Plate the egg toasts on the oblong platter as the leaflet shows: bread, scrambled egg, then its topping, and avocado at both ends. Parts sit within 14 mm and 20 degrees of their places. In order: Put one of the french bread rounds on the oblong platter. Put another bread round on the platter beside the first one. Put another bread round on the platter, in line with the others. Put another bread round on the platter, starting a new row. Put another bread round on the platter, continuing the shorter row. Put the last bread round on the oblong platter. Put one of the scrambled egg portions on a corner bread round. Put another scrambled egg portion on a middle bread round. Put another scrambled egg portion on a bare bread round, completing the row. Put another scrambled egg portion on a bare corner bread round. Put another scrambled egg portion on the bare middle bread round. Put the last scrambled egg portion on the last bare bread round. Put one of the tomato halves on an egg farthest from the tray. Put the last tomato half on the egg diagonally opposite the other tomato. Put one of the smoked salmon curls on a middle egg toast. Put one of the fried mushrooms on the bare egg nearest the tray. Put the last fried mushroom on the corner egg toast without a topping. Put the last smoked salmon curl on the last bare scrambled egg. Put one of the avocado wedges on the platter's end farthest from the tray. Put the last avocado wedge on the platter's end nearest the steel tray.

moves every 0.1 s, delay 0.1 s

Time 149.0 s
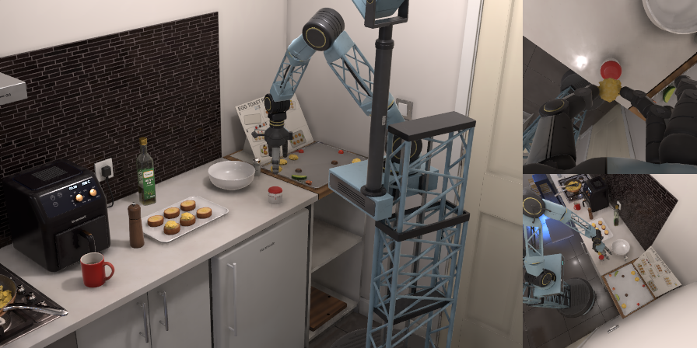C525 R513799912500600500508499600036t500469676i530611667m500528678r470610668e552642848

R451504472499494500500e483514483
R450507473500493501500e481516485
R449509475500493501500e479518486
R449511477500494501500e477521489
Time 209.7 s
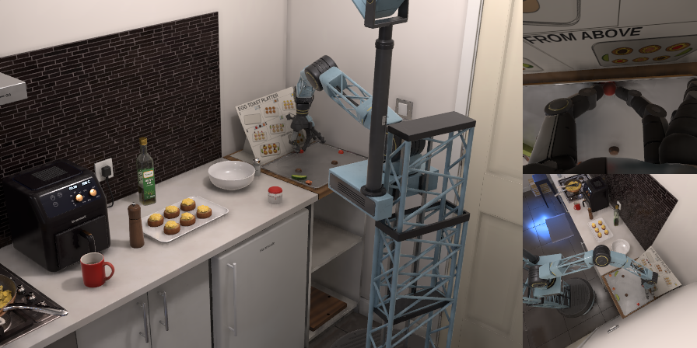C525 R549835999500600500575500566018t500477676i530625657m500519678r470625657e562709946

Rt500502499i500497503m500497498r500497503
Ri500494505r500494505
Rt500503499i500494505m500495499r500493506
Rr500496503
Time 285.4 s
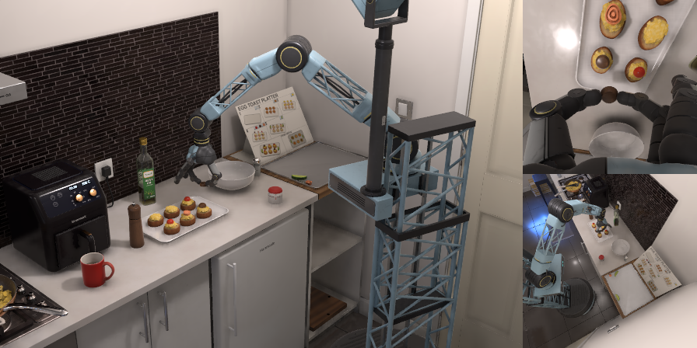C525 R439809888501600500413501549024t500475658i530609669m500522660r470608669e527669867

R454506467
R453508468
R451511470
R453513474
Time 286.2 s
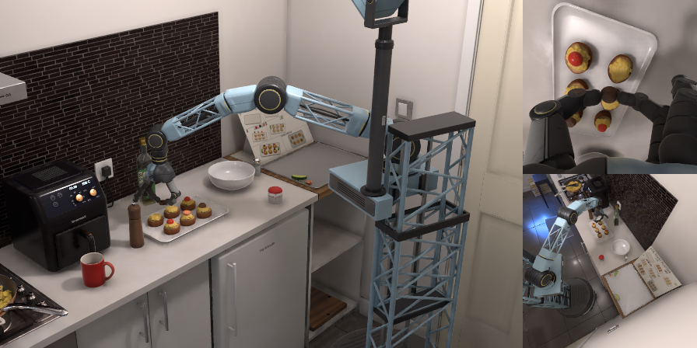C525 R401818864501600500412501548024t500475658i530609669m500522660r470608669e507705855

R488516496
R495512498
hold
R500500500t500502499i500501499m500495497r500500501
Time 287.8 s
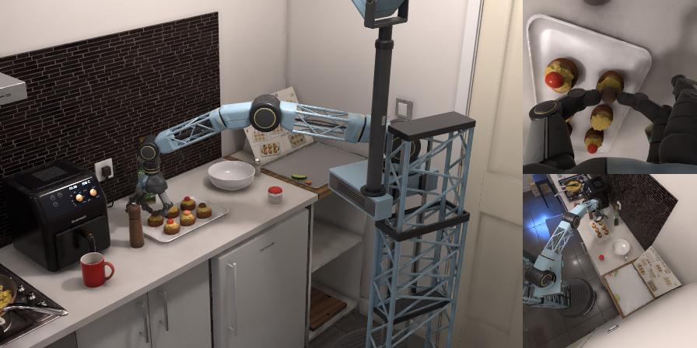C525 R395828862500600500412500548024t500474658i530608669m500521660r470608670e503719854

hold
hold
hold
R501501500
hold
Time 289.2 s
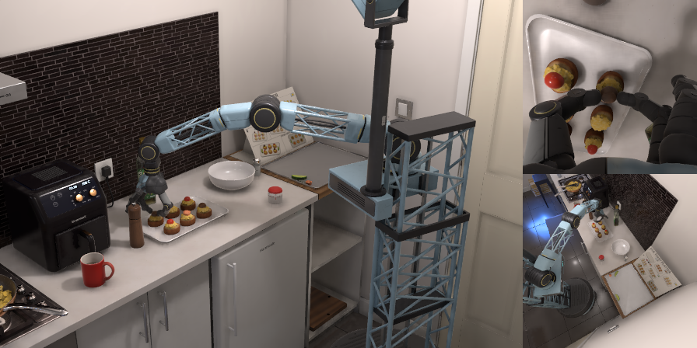C525 R395828862500600500412500548024t500474658i530608669m500521660r470608670e503719854

Rr500501500
hold
Rt500498500m500502500
Rt500497500m500503500
Rt500495500i500503498m500506500r500503498
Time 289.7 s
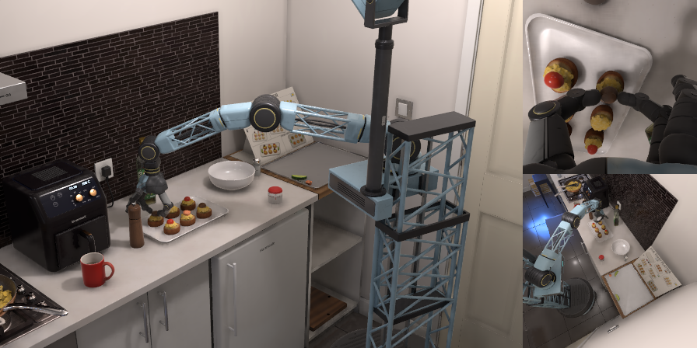C525 R395828862500600500412500548026t500473658i530608669m500523660r470608670e503719854

Rt500496500i500510494r500509493
Rt500498500i500512492r500512491
R501496500i500511491m500501500r500512491
R501489500t500498500i500506494m500503500r500508493
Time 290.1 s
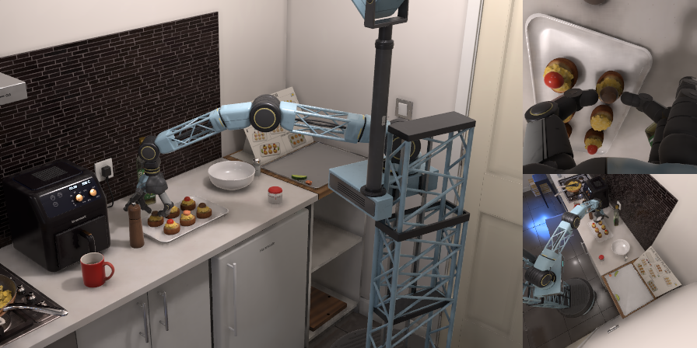C525 R395828862500600500412500548035t500469658i530619662m500528660r470617663e503719854

R504480501i500503497r500505496
R511473503i500503498m500502500
R520470507
R530472512i500505496
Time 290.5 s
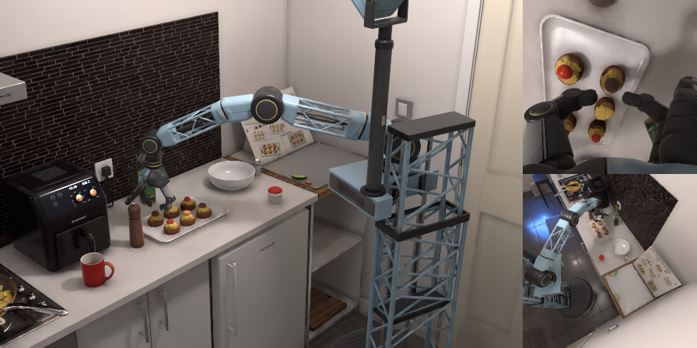C525 R398820863500600500412500548039t500468658i530618663m500530660r470625657e505711854

R538476515i500506495
R545481517
R550485518
R553488519
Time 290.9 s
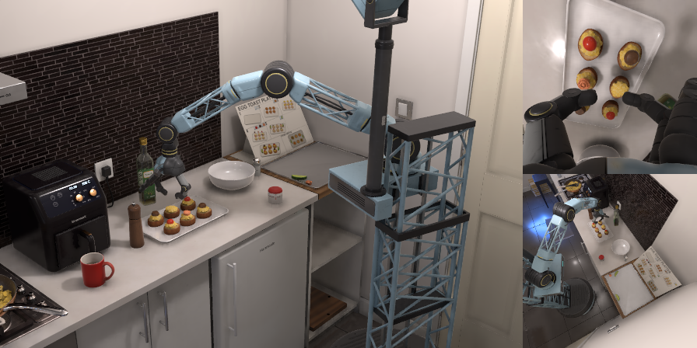C525 R414811869499600500412499548039t500468658i530623659m500530660r470624657e514688857

R553489520
R552490520
R552491521
R552493521
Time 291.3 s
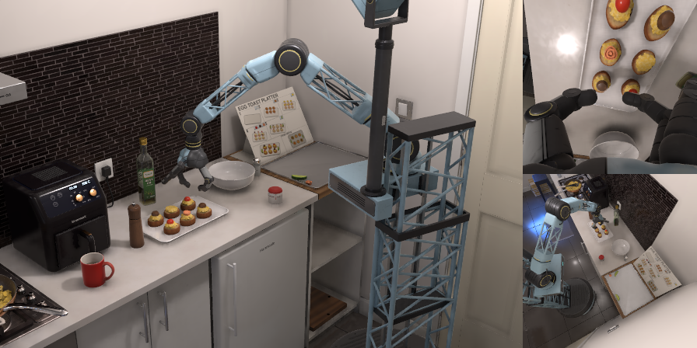C525 R436807877499600500412499548039t500468658i530623658m500530660r470624657e526669861

R552494523
R551495524
R551496525
R551497526
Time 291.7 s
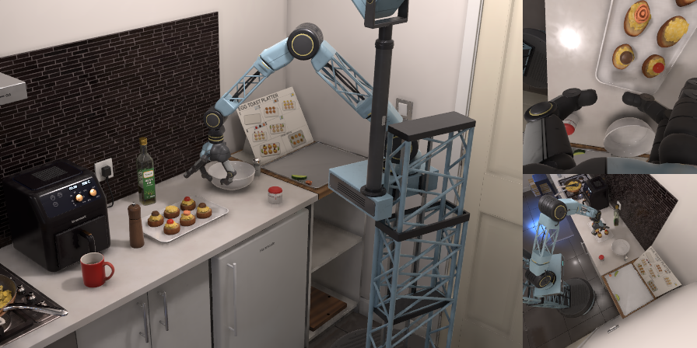C525 R458804886499600500412499548039t500468658i530623658m500530660r470624657e538656866

R550498527
R549499528500501499500
R549500529
R549500530
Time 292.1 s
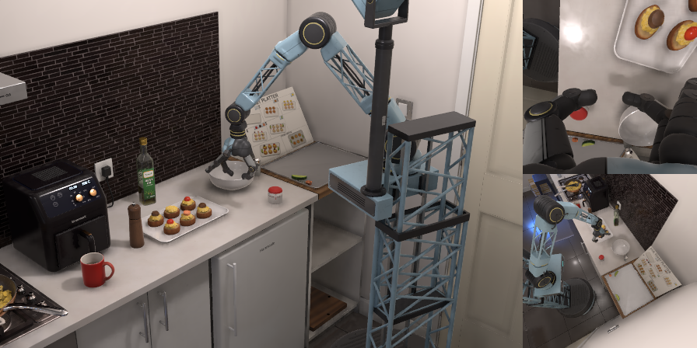C525 R479803898499600500413499549039t500468658i530623658m500530660r470624657e550647872

R548501531
R547502532
R547503533
R546504534
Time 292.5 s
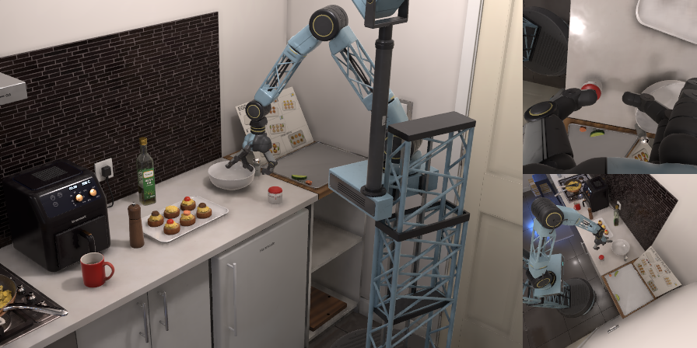C525 R499804910499600500413500549039t500468658i530623658m500530660r470624657e560642879

R546505534
R545506535
R544507536
R543509536
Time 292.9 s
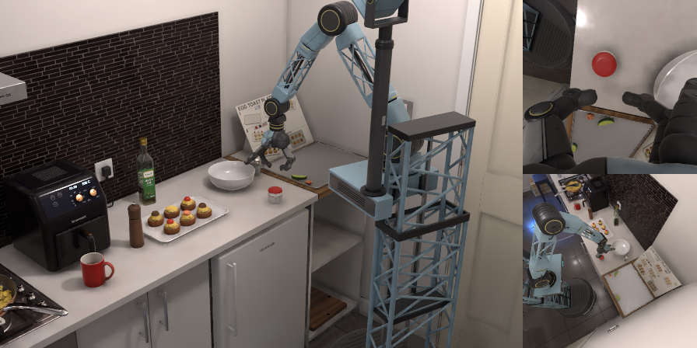C525 R517806925499600499413500549039t500468658i530623658m500530660r470624657e569640888

R542510537
R542511537501500499500
R541512537
R540517535
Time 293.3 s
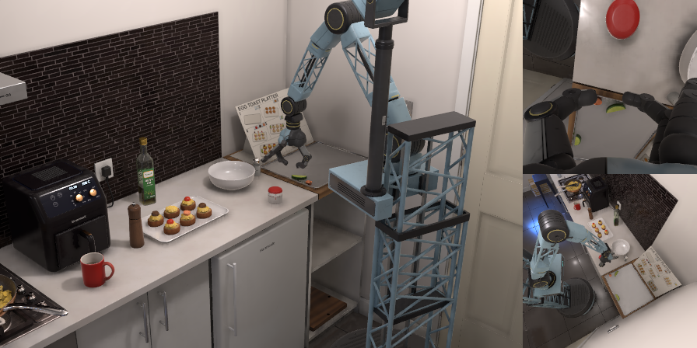C525 R535811940500600500413500548039t500468658i530623658m500530660r470624657e576641898

R538523534
R531529528
R523533520
R513533511
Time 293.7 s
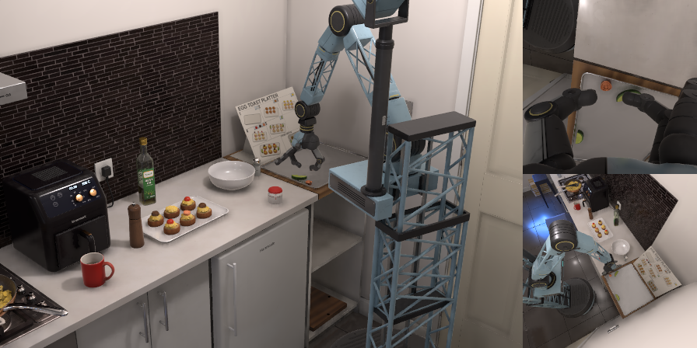C525 R549821953500600500413500548039t500468658i530623658m500530660r470624657e581647911

R507530506
R503523503
R502516501
R501509500
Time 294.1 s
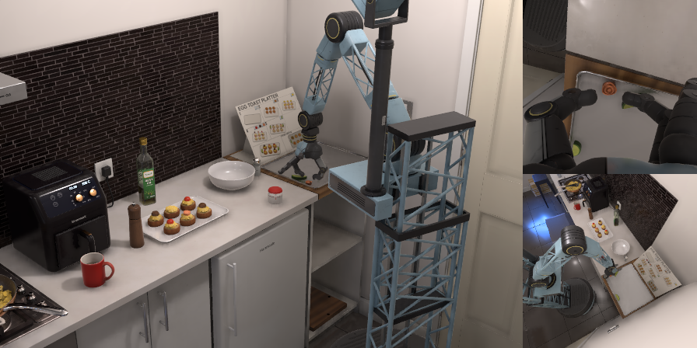C525 R552833955500600500413500549039t500468658i530623658m500530660r470624657e578656921

R500503500
hold
hold
Rt500502500m500499500
R501502500t500502499i500501499m500497499r500499500
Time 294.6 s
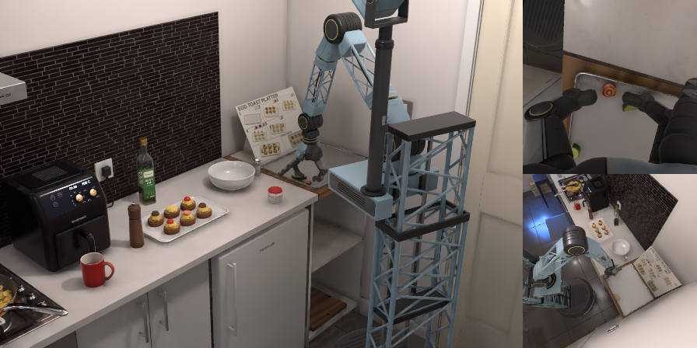C525 R552834955500600500413500549039t500468658i530623658m500530660r470624657e577657921

R502503500t500501500i500502498m500499500r500500499
R502505501t500501500i500501499m500498500r500500499
R501505501i500502498m500500501r500505496
R501505500i500503497r500505496
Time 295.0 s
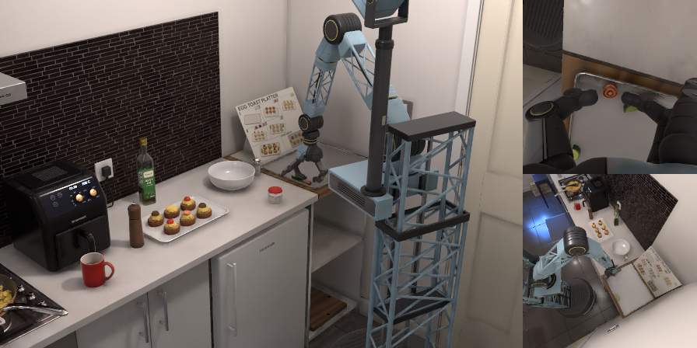C525 R553835955500600500413500549036t500469658i530623659m500528660r470620661e577657922

R500505500i500503497
R500505500r500503497
R500505500
R500505500
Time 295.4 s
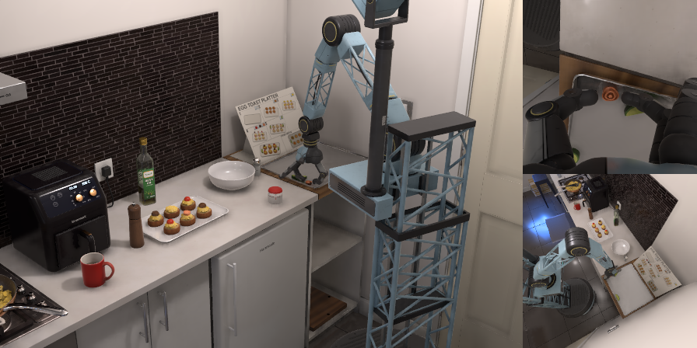C525 R553838955500600500413500549036t500469658i530622659m500529660r470624657e576659923

R500504500
R500503500
R501502500
R501502499
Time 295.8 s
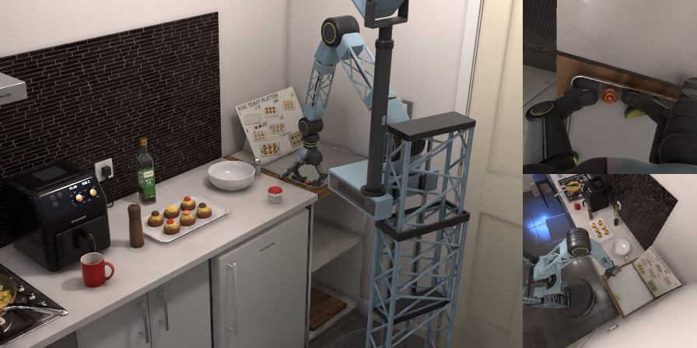C525 R553839955500600500413500549036t500469658i530622659m500529660r470625657e576660924

R500502499
R500500500
hold
hold
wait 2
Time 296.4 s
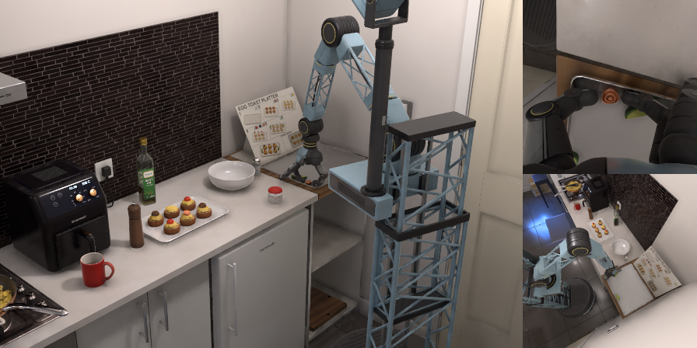C525 R553839955500600500413500549036t500470658i530622659m500528660r470625657e575661924

hold
Rt500501500i500503498m500498500
Rt500505500m500495500
hold
Rm500495500
Rt500503500m500495500
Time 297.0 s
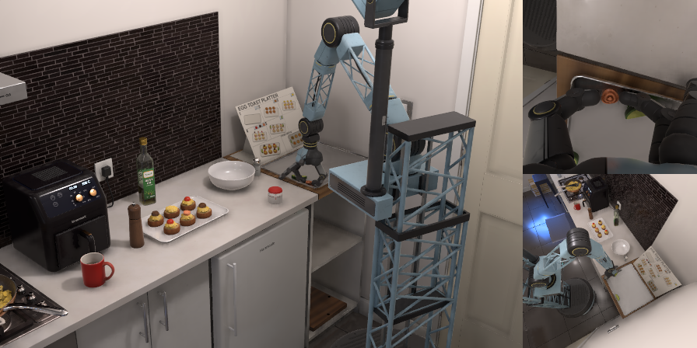C525 R553839955500600500413500549028t500473658i530624657m500524660r470625657e576661924

Rt500499500m500498500
Rt500499499i500498502m500498498r500498502
Rt500500499i500494505m500497498r500493506
Rt500502499i500493506m500496498
Ri500492506r500492506
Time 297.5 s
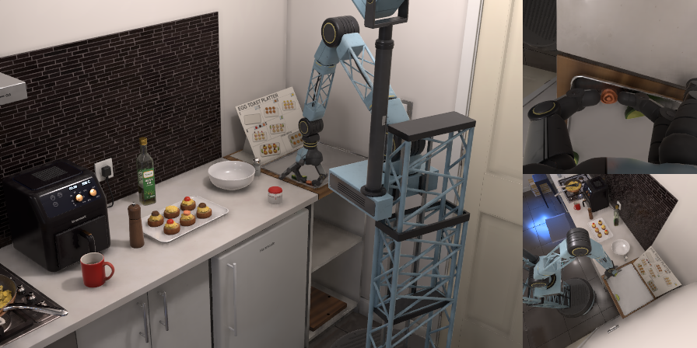C525 R553839955500600500413500549026t500473658i530623658m500522659r470623658e575661924

Ri500492506m500497500r500492506
Ri500492506m500498500r500492506
Rt500503499i500493505r500492506
R500499499m500497499
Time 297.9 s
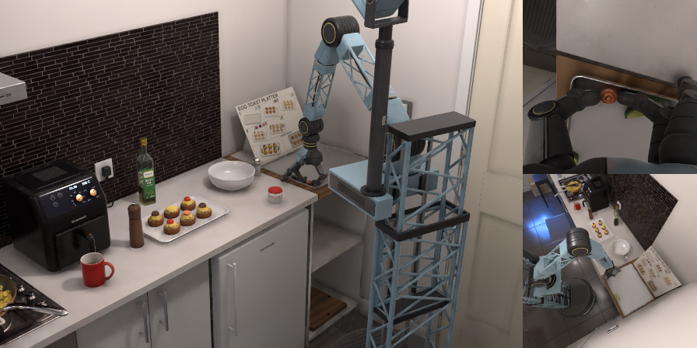C525 R553839956500600500413500549025t500473658i530613666m500521660r470616664e576661924

R500493498i500496502r500494504
R498484497
R493474492
R488467486r500498501
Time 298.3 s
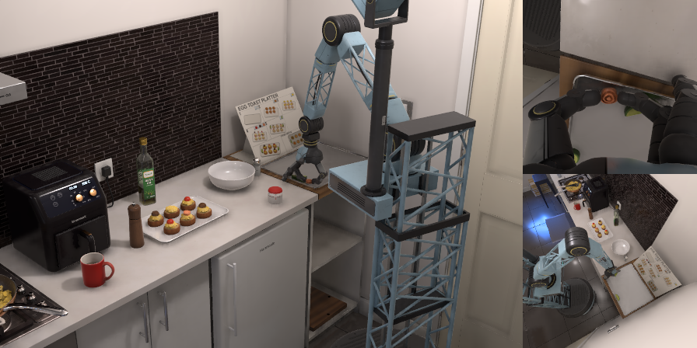C525 R552836955500600500413499549025t500474658i530608669m500522660r470610668e577658922

R481464476499499500500
R474465469
R469468463500498499500
R467471460500497499500
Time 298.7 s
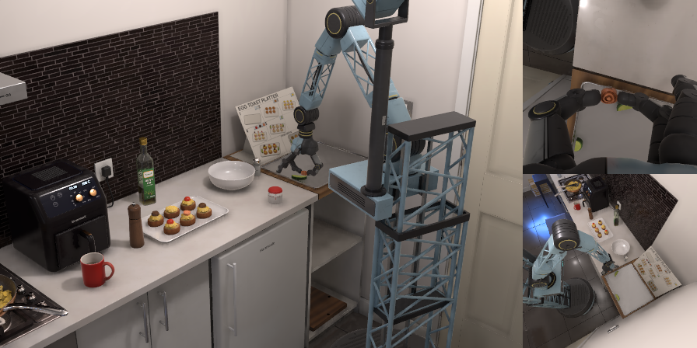C525 R545822946499600500412499548025t500474658i530608669m500522660r470608669e577647910

R466474458500497500500
R467476458499497500500
R466478458499496500500
R464480458499496500500
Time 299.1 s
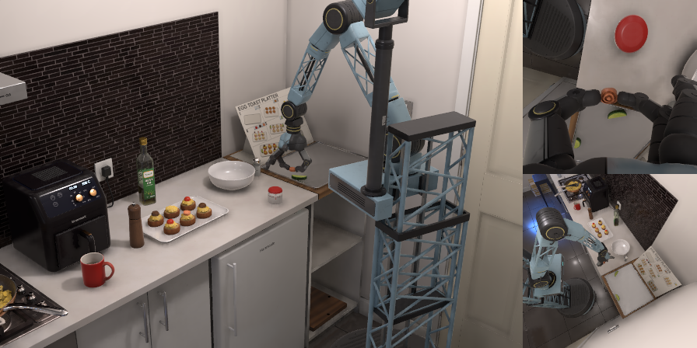C525 R531811929500600501410500544024t500474658i530608669m500522660r470608669e574640893

R462483458499496500500
R460485459499496500500
R456488462500496500500
R454490464500496500500
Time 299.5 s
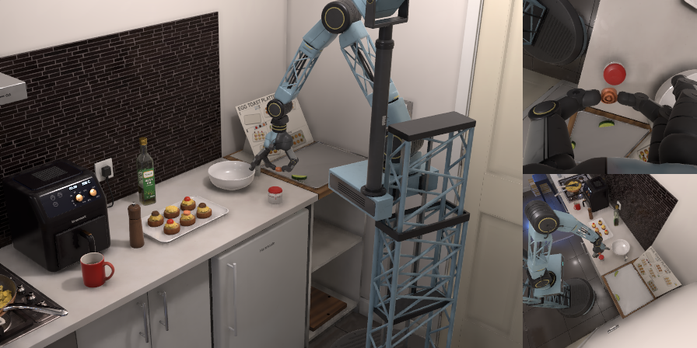C525 R516803912500600500408500539024t500474658i530608669m500522660r470608669e570636881

R453494466499496500500
R452496469499496501500
R449498472500496501500
R448500473500496500500
